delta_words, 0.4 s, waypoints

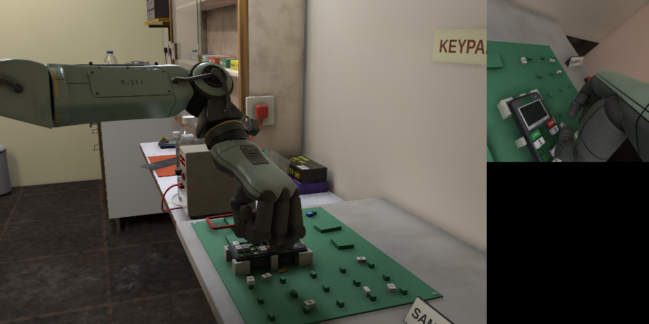R 28 304 635, -6 99 -12, 70 -4 -71, 7, tips 22 37 129, 24 74 130, 8 52 89, -13 48 79. Base. Camera 342, 0 26 97, 100 1 0

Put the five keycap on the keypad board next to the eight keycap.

R left 5 down 1 near 21 tipaway 1 ccw 28 tipleft 4 open 1t500500500i500500501m500500500r500500500 B500500500
